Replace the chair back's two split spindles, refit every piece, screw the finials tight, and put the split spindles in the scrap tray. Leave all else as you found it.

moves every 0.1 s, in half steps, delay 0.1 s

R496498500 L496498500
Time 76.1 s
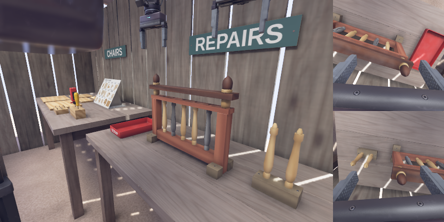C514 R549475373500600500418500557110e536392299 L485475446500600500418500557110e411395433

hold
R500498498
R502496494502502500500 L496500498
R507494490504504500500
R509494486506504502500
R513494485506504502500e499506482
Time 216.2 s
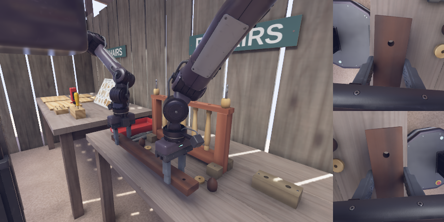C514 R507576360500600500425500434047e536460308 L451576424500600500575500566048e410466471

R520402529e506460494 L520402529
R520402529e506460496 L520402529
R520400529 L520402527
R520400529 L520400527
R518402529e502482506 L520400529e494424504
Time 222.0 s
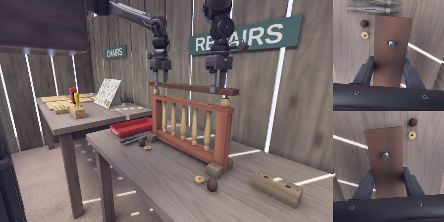C514 R549520407500600500425500434047e536423338 L493520471500600500575500566048e422423466

R496514500500500500519 L496514500500500500519
R496508498 L496508498
L496502498
hold
R498500498
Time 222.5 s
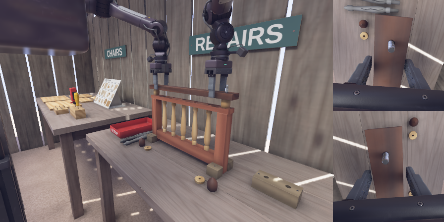C514 R549523407500600500425500434066e536424339 L493523471500600500576500566065e423425466

hold
hold
hold
hold
R496486500 L496486498
R496472500 L496472498
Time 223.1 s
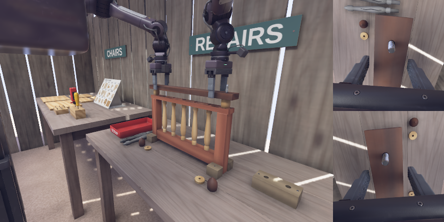C514 R549523407500600500425500434066e536425339 L493524471500600500575500566067e423425466

R496452498 L494454498
R492440494 L492442494e494468492
R481448483 L483448483
R470466470e497480476 L468466470
R453484453e500488462 L452484455
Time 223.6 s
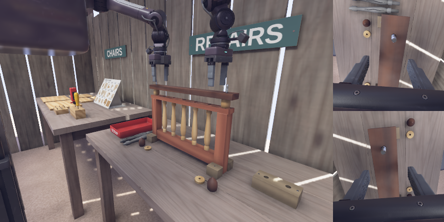C514 R547512406500600500425500434066e536420335 L491512469500600500575500566067e420418466

R439496440e503500448 L439496442
R437512438e505512448 L437512440
R445526445500500500489e504516462 L447526445500500500489
R462548458e505522480 L462550458
R478570471 L476570471
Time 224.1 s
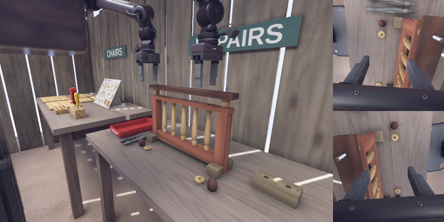C514 R533513391500600500425500434066e536420321 L477513455500600500575500566067e409417470

R491586483 L489586483
R496596492 L499596490e532550502
R498600492e513562519 L500600492e536550496
R501600490e512576509 L498600492
R501598490e507568512 L498600492
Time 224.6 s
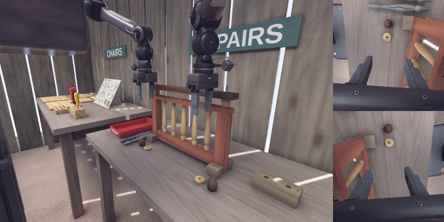C514 R531537386500600500425500434055e539431322 L475537450500600500575500566056e415429471

R500598492 L500600492
R498600492e499564522 L500600492
R498600494e497566520 L500598494e515590489
R500598494 L500598494e503602488
R500596494 L496598494e507590480
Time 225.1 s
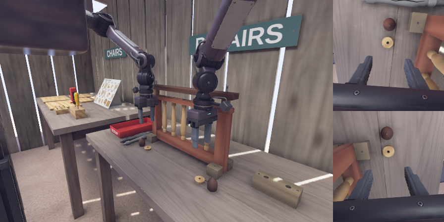C514 R531565384500600500425500434055e540450326 L476565448500600500575500566056e422448469

R498590496 L496592496e511574475
R498578498e485556525 L498580498e505570474
R498556500e485550511 L498556498e503552478
R498534500 L498532500
R498514500 L500514500
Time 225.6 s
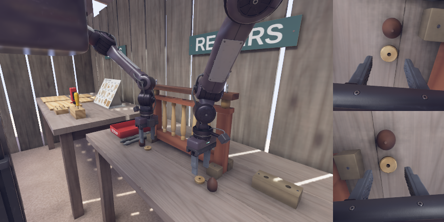C514 R531588383500600500425500434055e536464332 L476589447500600500575500566056e423468463

hold
hold
hold
hold
R498508500 L498508500
R498518500 L496518500
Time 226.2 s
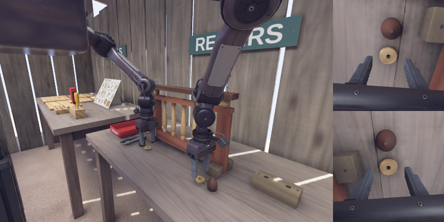C514 R531590383500600500425500434055e536465332 L476591447500600500575500566056e424469462

R496526500 L496526500
R498528500 L498528500
R498524500 L498524498
R498516500500500498460 L498516500500500500460
R498508500500500498460 L498508500500500500460
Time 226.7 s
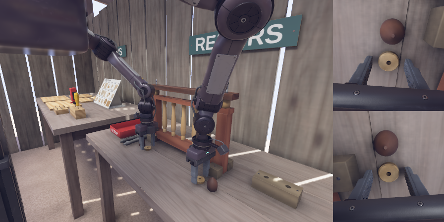C514 R531597383500600500425500434055e534470335 L476597447500600500575500566056e425474459

R498502500500500500460 L498502498500500500460
R498498500500500500460 L498500500
R498498500500500500462
L498498500500500498460
L498498500500500498490
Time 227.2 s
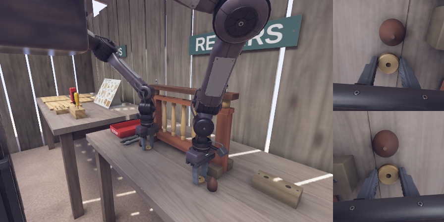C514 R532599383500600500425500434037e533471336 L476599447500600500575500566037e425475458

L498498500500500500490
L498498500500500500490
hold
hold
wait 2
R498486500 L498486500
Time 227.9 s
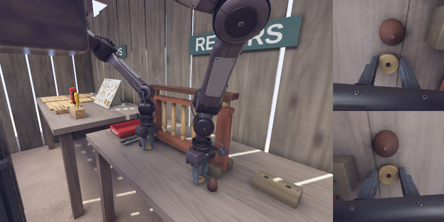C514 R532599384500600500425500434037e533471336 L476599447500600500575500566037e425475459

R498468500 L498468500
R498442500 L498442500
R496420498 L496420500e488450531
R498402500 L494402502e488438533
R500396498 L492396506
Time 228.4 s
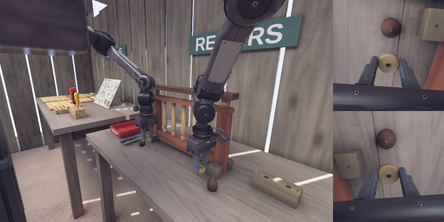C514 R531584384500600500425500434037e536464331 L476584447501600500575499566037e422467464

R500394498e512444473 L491394510
R500394498e509442475 L489396511
R502394500 L489396513
R502394498 L489396513
R502392498 L489394513
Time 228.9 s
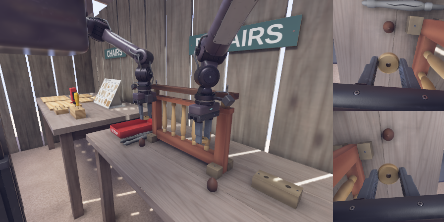C514 R532555383500600501425501434037e540449321 L474555450501600500575499566037e414450473

R502394498e503480490 L487394513e477440509
R502396498e497458486 L489394513e476436507
R502396498e497440490 L489396513e480428499
R502394500e492432494 L489396513e482418493
R502394500e488424499 L489396515e481420489
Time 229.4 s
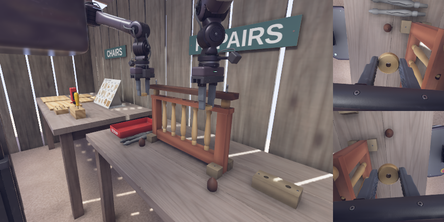C514 R534526383500600500425500434037e539436313 L471526454501600500575500566037e406432475

R510404507e486422507 L495406520e487428483
R521418515e487436517 L506418530e497438480
R538440530e490452533 L523440547e513460483
R554462543e493462550 L541462560
R567480554e494472564 L552482569
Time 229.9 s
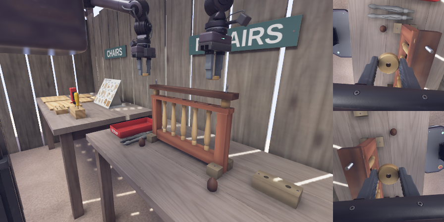C514 R540504388500600500425500434037e535418315 L474504463500600500575500566037e402414471

R569494554e496484570 L554496571
R554510543e501502560 L541510556
R532522528 L526520536
R513524513 L511526517
R502522502 L502524504
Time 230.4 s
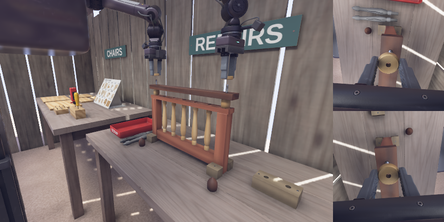C514 R555506400500600500425499434037e535416330 L486506478500600500575500566037e413415468

R498514498 L496514500
L496504500
hold
hold
R498500500
R498502500 L498502498
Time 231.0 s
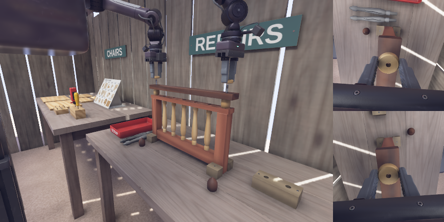C514 R555509400500600500425500434037e535417331 L486509479500600500575500566037e414417468

R496506500 L498506498
R496508500 L498510500
R496510498 L498510500
R498510498 L496510500
R498512498 L496510500
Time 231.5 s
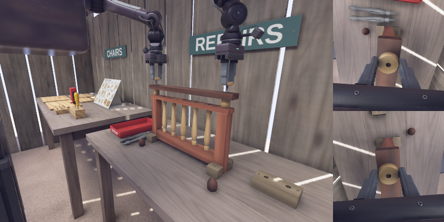C514 R555511400500600500425500434037e536418331 L486511479500600500575500566037e415419468

R498508500 L498510498
R496508500 L498510498
R496510500 L496510498
R498510500 L496510500
R498510498 L496510500
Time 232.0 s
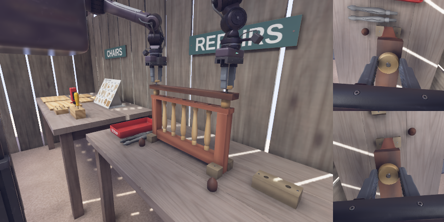C514 R555515400500600500425500434037e536420332 L486515479500600500575500566037e415420469

R498508498 L498510500
R498508500 L498510500
R498508500500500500519 L496508500500500500519
R496506500 L496506498
R498504500 L498504498
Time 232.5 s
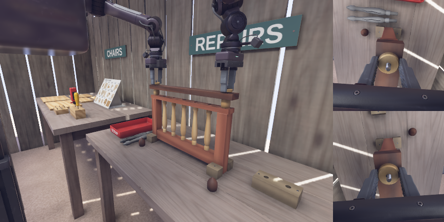C514 R555517400500600500425500434037e536421332 L486517479500600500575500566037e416422469

hold
hold
R496498498
hold
hold
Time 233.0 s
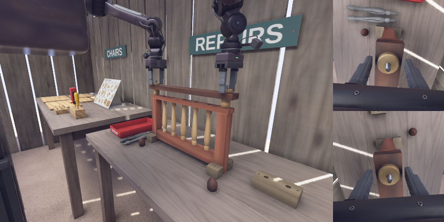C514 R556518400500600500425500434056e537421332 L486518479500600500575500566056e416422469

hold
R496486500 L498486500
R496470500 L496470500
R496448498 L496450498
R494434494e490470497 L492436496
R485442485e491470489 L483442487
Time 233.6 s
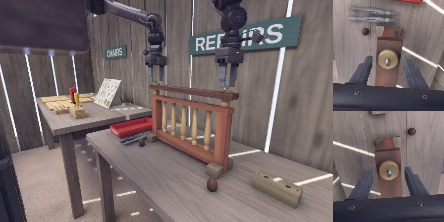C514 R556512400500600500425500434056e536419331 L486512479500600500575500566056e415419469

R474460472 L471458476
R456478455 L454478459e466482506
R443494441 L441494445e453488511
R440510434 L435510440
R444522437 L439522444
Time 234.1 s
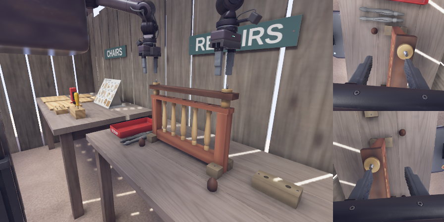C514 R547503391500600500425500434056e535415319 L477503470500600500575500566056e405413470

R459544450 L452546457
R476566465 L470566470
R489586479e508526500 L485586485
R499596486e511538511 L494598494e526542507
R503600488e515556513 L496602496e530548506
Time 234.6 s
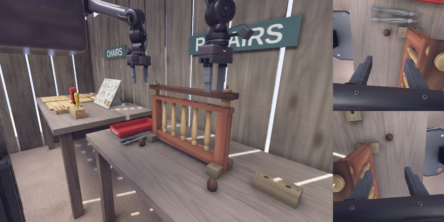C514 R538518378500600500425500434056e536422309 L467517460500600500575500566056e399420474

R503600488e514566509 L496602494e534554504
R501600488e512570509 L496602492e532558502
R501602488e507562514 L498600494e534554498
R503602488e507560520 L496602496e532560496
R503600490e503554522 L498602496e522580497
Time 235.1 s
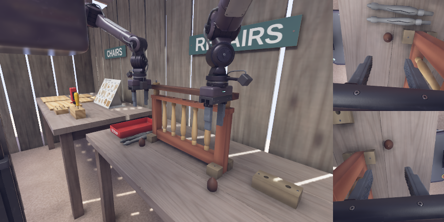C514 R539546375500600500425499434056e539439312 L467546459500600500575500566056e408434475

R502600492 L498602496e510594495
R502600492 L496600498e511588489
R500592494 L496592498
R498582496e493558522 L498582498
R498558498e491552512 L498560498
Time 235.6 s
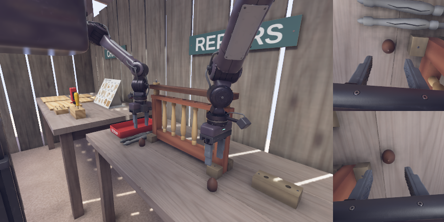C514 R540574373500600500425499434056e539453319 L467574458500600500575501566056e412456473

R498534498e495528514 L498534498
R498512502 L498514498
R496502500
hold
L498498500
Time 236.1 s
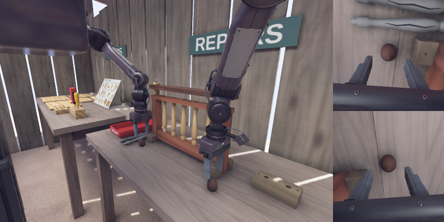C514 R540584373500600500425500434056e538460321 L467584457500600500575500566056e414462470

L498500500
R500508500 L498508500
R498520500 L498520500e500524492
R498536500 L496536500e501540486
R498548500 L496548502
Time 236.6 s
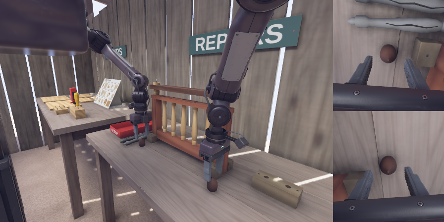C514 R540589373500600500425500434056e537462323 L467588457500600500575500566056e414467469

R498546500 L498546500
R498536498 L498536500
R498522500 L498524500
R498514500500500498460 L496516500502500500460
R498508500500500498460 L498508500500500500460
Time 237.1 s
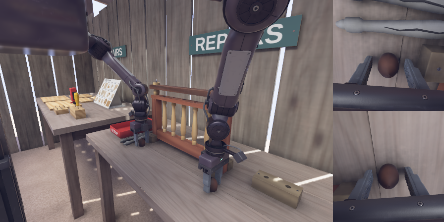C514 R540597373500600500425500434056e535468327 L467597458500600500575500566056e416472465

R498502500500500500460 L498502498500500500460
L498500500
R498498500500500500460 L498500500500500500460
R498498498500500500490 L498500500500500500490
R498498498500500500490 L498500500500500498490
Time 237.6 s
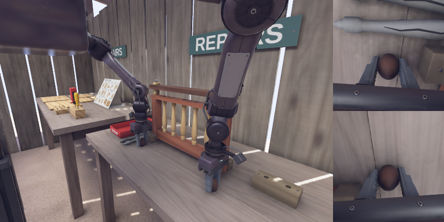C514 R540598373500600500425500434035e535469328 L467598458500600500575500566035e417473465

R498498500500500500490 L498500500500500498490
L498500500500500500500
hold
hold
hold
R498486498 L498486500
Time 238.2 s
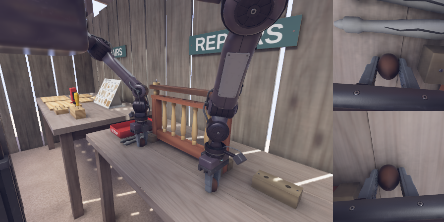C514 R540598373500600500425500434035e535469328 L467598458500600500575500566035e416473465

R498468500 L498470500
R498442502 L498442500
R498418498 L496418500
R496402500e514444471 L496404500e482440529
R494396504500498500500 L498398500500498500500
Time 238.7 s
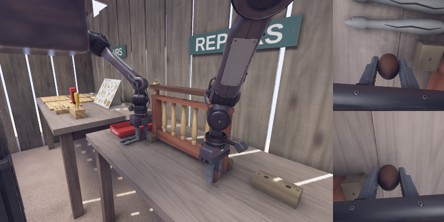C514 R540587373500600500425500434035e537462322 L467587458500600500575500566035e413466470

R494394508498484500500 L498394502500494500500
R494394508498464500500 L498394504500488502500
R493394510500444500500 L498394504498480502500e477448515
R493394510500428500500 L498394504498474500500e481450511
R494394508498420500500 L498394504500472500500e479452509
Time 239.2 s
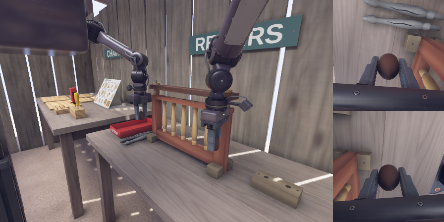C514 R539558375500600500444501417035e539447313 L467558458500600500569500572035e405450476

R494394508498420500500 L498396502500472500500e482454507
R494396508500420502500 L498396502500472500500e488444501
R493396510500420502500 L498394504500470502500e496424496
R493394510500420500500 L498394504500470502500e499408488
R495396510500420500500e492444506 L500396504500472500500e495406482
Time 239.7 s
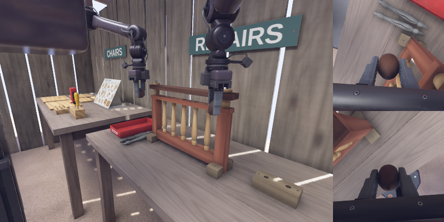C514 R538529377500600500517500401035e538434308 L467529459500600500546500589035e400434477

R501404516498418500500e489426519 L507404510500472500500e499420480
R510418527500418500500e490434531 L515418519500472500500e509434476
R528440542500420500500e493452546 L532442536500472500500e525456477
R543462555500420500500e498466562 L549462549498472500500e541482482
R556482565500420500500e500476576 L561482558500472500500e557502485
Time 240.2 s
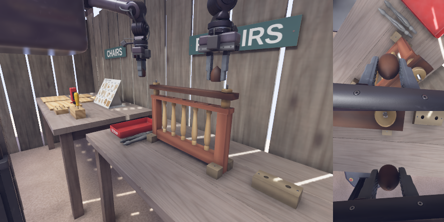C514 R541505384500600500581500441035e535418312 L471505464500600501521499598035e400414472

R560496566500420500500e497482582 L565496560500472500500e565512484
R547510551500420498500e496490570 L549512547500472500500e557520487
R528520534502422498500e499504550 L530520532502472498500e541522492
R511524517502434498500e502512530 L513524515502478498500
R502522502502454500500 L502524502500484498500
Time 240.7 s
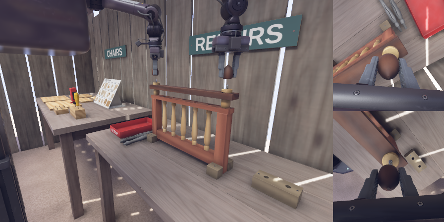C514 R555506399500600499599500513035e534415330 L486506478499600500494500600035e413416468

R498514498500476500500 L496514498
R498504500500492500500 L496504500
L498500500
hold
hold
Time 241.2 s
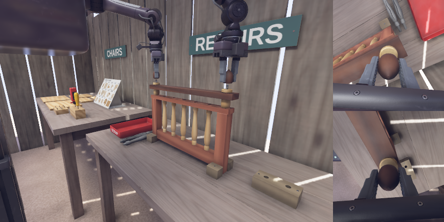C514 R555509400500600500594500535035e535416331 L486509479500600500486500599035e414419469

R496498498
hold
R496498498
R496498498
hold
hold
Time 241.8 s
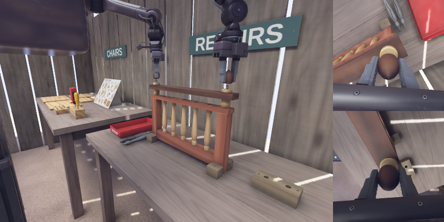C514 R555509400500600500594500535035e535416331 L486509479500600500487500599035e414419469

R496500498 L496500498
R496506498 L496506498
R498510500 L496510498
R498510500 L496510500
R498508500 L498510500
R498508498 L498510498
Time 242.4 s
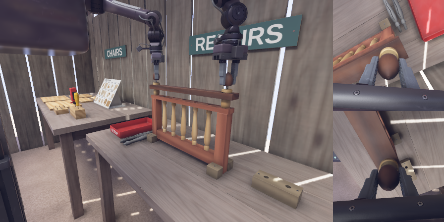C514 R555511400500600500594500535035e535417331 L486511479500600500487500599035e415420469

R496508498 L496510498
R496506498
L496502498
hold
hold
R496500498500546500500 L496500498500546500500
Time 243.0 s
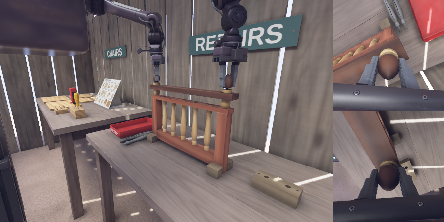C514 R555513400500600500594500535035e535418332 L486513479500600500487500599035e415421469

R496500498500594500500 L496500498500592500500
R496500498500610500500 L496500498502608500500e515478485
R496500498500610500500 L496500498502610500500e513486489
R496500498500610500500 L496500498500610500500
R496500498500610500500 L496500498500610500500e510502497
